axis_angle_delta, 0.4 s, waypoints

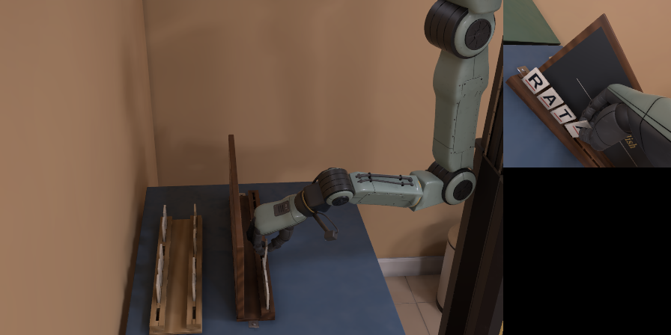R 498 43 87, 14 -34 -93, 99 6 13, 1, tips 20 45 148, 30 66 149, 8 64 150, -13 52 67. Camera 616 1314 1060, -6 -86 -50, -100 6 0

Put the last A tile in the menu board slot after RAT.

position: 0.3 -0.1 -0.4; rotation: -0.64 0.05 0.77 5.1; gripper: 0.0; thumb: 0.1 0.7 -0.2; index: 0.0 -0.3 -0.2; middle: 0.0 -0.4 -0.2; ring: 0.0 0.0 0.0
